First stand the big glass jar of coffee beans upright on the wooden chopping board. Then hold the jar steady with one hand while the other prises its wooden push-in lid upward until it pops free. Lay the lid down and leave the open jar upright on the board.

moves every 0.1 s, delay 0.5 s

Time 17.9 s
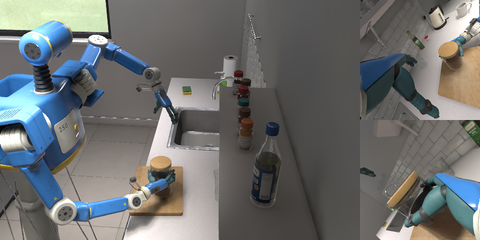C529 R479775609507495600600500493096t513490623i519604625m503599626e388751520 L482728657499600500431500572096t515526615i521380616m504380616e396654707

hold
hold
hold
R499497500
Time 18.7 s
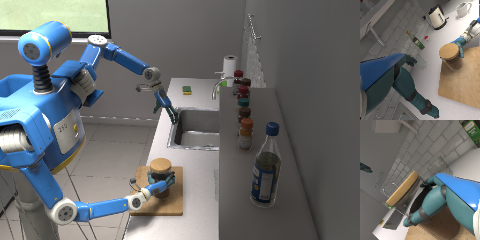C529 R479777609507499600600500493096t516490623i520604625m504599626e388751519 L482728657500600500431499572096t515526615i521380616m504380616e396654707

R498500500t500510502i499488503m501493500 L498500494
R498501500t500501500i499500500m500501500 L497503485
R499502501t500498500i500503498m500503500 L496507473
Rt500496499i500504497m500504500 L496511461
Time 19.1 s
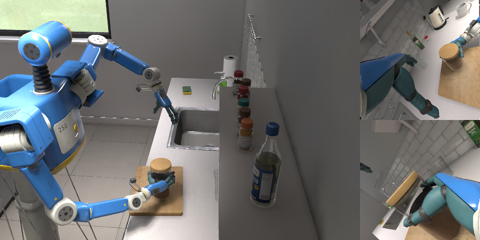C529 R479777609507499600600500493096t515489623i521605624m504598626e388751519 L482728657500600500431500572096t515526615i521380616m504380616e396654707

Rt500493497i500511493m500513496 L496515454
R500500500t500492496 L496516452
Rt500494496i501504498 L496517452
Ri501497502 L496519453
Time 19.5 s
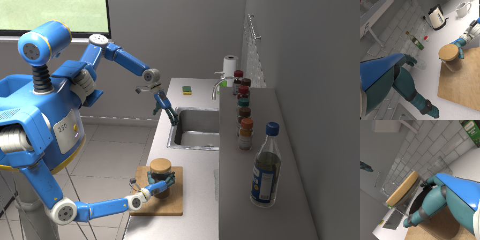C529 R479777609507499600600500493096t515486622i520607624m504600626e388751519 L482730651499600500431499572096t515526615i521380616m504380616e399652707

Rt498500498 L495520454500500499500
Rt500501500 L494521455
Rt499504502 L495520461
Rt499504502 L496517469
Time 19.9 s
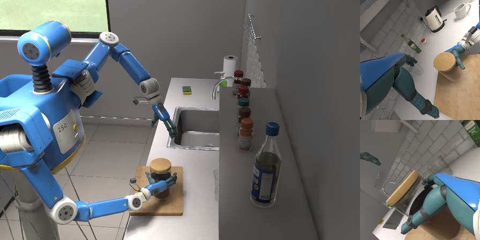C529 R479778609507499600600500493096t516477618i521616618m504613622e389751519 L480737632499600501431499572096t515526615i521380616m504380616e416649703

Rt500503502 L498511479
L498505489
L498501495
hold
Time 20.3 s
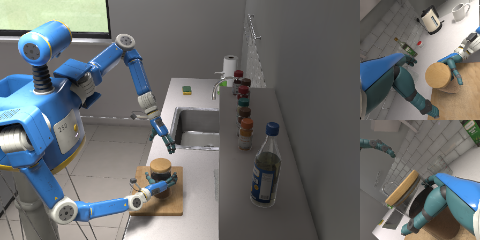C529 R479778609507499600600500493096t515478618i521612620m504613622e389751520 L479747614500600501431499572096t515526615i521380616m504380616e436651695

hold
hold
hold
hold
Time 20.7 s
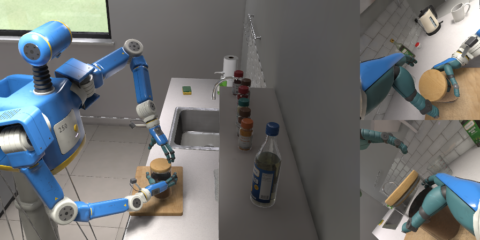C529 R479778609507499600600500493096t515481619i521612620m504613622e388751520 L478750608500600501431499572096t515526615i521380616m504380616e442655691

hold
R500499498
R501500498
R501500498
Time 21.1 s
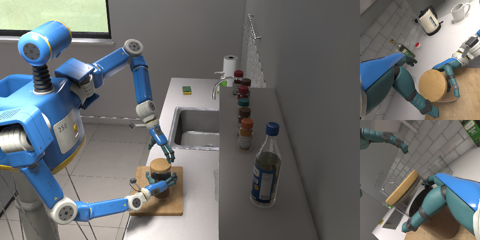C529 R479778609507499600600500493096t515481620i521612620m504613622e388751520 L478750608500600500431500572096t515526615i521380616m504380616e442655691

hold
hold
hold
R497498500t500506503i500497502m500494503 L498503499t500497503i500506504m500504504
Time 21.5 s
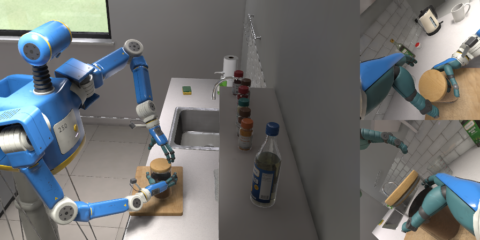C529 R480778609507499600600500493096t515481620i521612620m504613622e389750520 L478750608500600500431500572096t515526615i521380616m504380616e442655691

R496498500 L498510499499500500500t500495503
Rt500506503i500496503m500494503 L498519500499500499500i500506504m500505504
Rt500500499i500496502m500495501 L499524500i500504502m500505502
Rt500499499i500494503m500495501 L499522499m500504502
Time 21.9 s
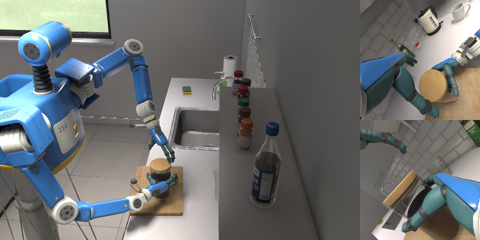C529 R480778609507499600600500493096t515481620i521612620m504613622e389750520 L479750608500600500431500572096t515526615i521380616m504380616e442655691

Ri500498501m500495500 L499517499t500498501
Ri500501500m500495500 L499510499t500498502
Rm500496500 L498505500t500496502i500504502m500502501
Rm500495500 Lt500499501i500500501m500501500
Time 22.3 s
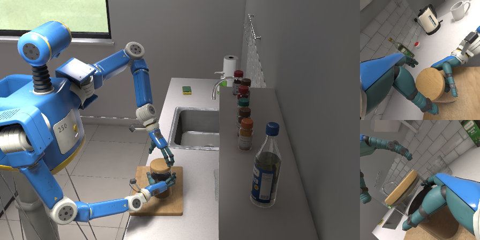C529 R479778609507499600600500493096t515484622i521609623m504606625e389751520 L478757608501600500431501572096t515521618i521387620m504385621e444660691

Rm500495500 L498499499i500499500m500499500
Rt500501500i500498501m501500500 Lm500499500
Rt500512503i500490503m500496500 Lm500499500
Rt500524505i499482505m500492500
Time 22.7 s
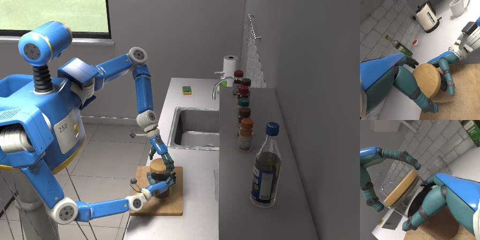C529 R480778609507499600600500493096t515483621i521608623m504600625e389751520 L479763608501600500431501572096t515519619i521389621m504388622e445664690

Rt501532504i499478505m500488500
Ri499480504m500488500
Rt501528503i499479504 Lt500498501i500502501m500501500
Lt500496502i500504502m500503501
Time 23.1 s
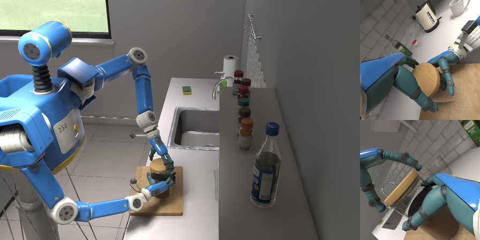C529 R480778609507499600600500493096t515486621i521606624m504598625e389751520 L479764608501600500431501572096t515518620i521388621m504387622e446665690

Lt500493503i500505503m500505502
Lm500505503
Lt500497502
Li500502501
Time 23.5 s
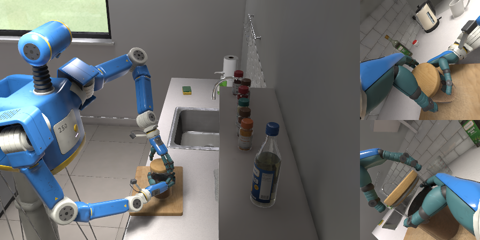C529 R480778608507499600600500493095t515490622i521603625m504597625e389751519 L479763608501600500431501572096t515518620i521388621m504388622e446665690

hold
Lt500499501i500502501m500502500
Rt499525502m500485500 Lt500491502m500505500
Lt500494502
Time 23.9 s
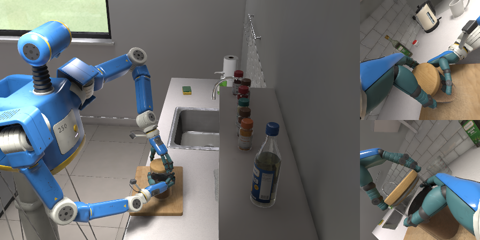C529 R479778608507499600600500493096t516490623i521604625m504598625e389751519 L478763608501600500431501572096t515512623i521392623m504393625e446665690

Lt500499501m500505500
L499500500t500491503i500507503m500502501
Lt500478504i500515504m500507501
Lt501466504i500523505m500511501
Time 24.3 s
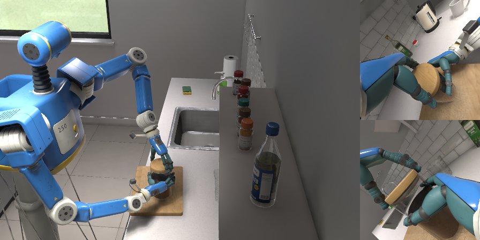C529 R479778609507499600600500493096t516491623i521605624m504599625e388751520 L478763608501600499431501572096t515511623i521393624m504395625e445664690

L498500500500500500500t501464503i500523505m500511500
hold
L499500500m500509500
L499498499
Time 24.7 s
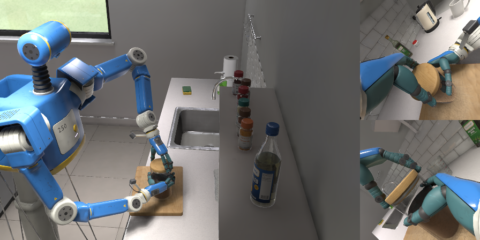C529 R479778609507499600600500493096t515491623i521605624m504600625e388751520 L478763608501600499431501572096t515509624i521394624m504397626e445664690

L499496498
L499493498
Rt498524502i500478505m501484500 L498492498
L498493498
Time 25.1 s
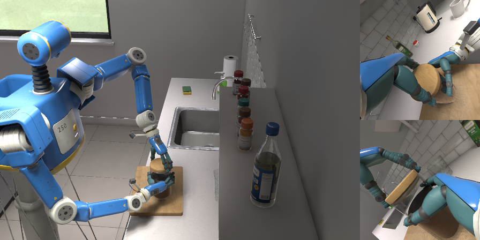C529 R479778609507499600600500493096t515491623i521605624m504600625e388751520 L478763608501600499431502572096t515509624i521395624m504399626e445665690

hold
hold
R499498498
hold
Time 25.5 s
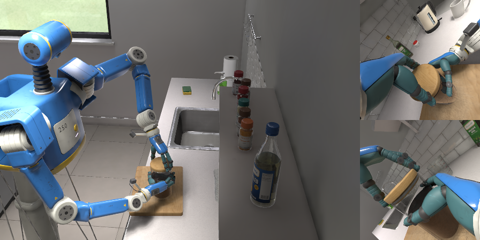C529 R479778609507499600600500493096t515491623i521606624m504600625e388751520 L478761608501600499431501572096t514509624i522396625m504399626e445663691

hold
L498494499
L498490499
L498489499
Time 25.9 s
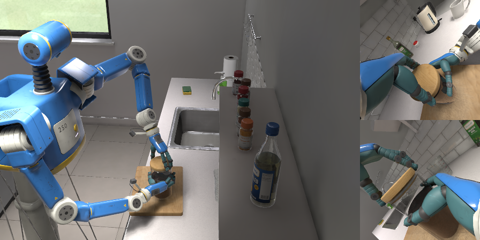C529 R479778609507499600600500493096t515491623i522607624m504600626e389751520 L478761608501600499431501572096t514509624i522396625m504399626e445663690

L498491499
hold
Rt499523502i499475505m500484500 L498497500t503465503i498521504
hold
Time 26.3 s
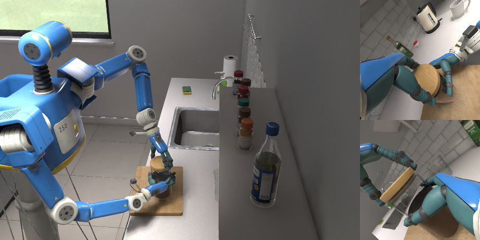C529 R480778609507499600600500493096t515491623i522608624m505600626e389751519 L479759608501600499431501572096t514509624i522396625m504399626e444662691

hold
hold
L498494502500499500500
L498489507500497500500
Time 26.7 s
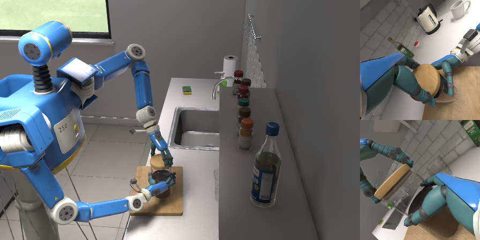C529 R480778608507499600600500493096t515491623i522607624m505600626e389751519 L479757608501600499431501572096t514509624i521396625m504399626e444660691

L498490519500493500500
L499494532500489499500
L499496543500485499500
L499498549500483500500
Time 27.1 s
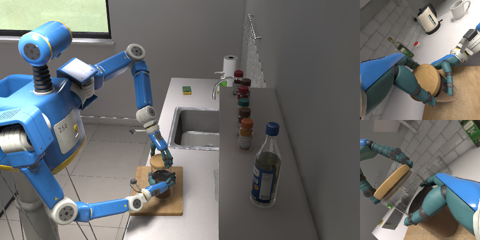C529 R480778608507499600600500493096t515492623i522605624m504600626e389751519 L479757608501600499430501572096t515509624i521396625m504399626e443660691

Rt500521502i499476505m500483500 L499503551500482500500
L500510548500483500500t500464503i499520504
L500523538500486500500
L500537527500490500500e510514498
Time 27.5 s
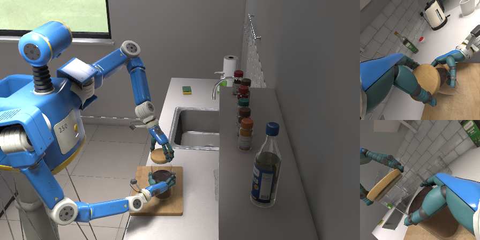C529 R480778608507499600600500493096t515492623i522605624m504600626e389751519 L479754620501600499420502561096t515509624i521396625m504399626e433657698

L499547513501495500500e523523494
L500550504501498500500e527530492
L499552500
L498551499
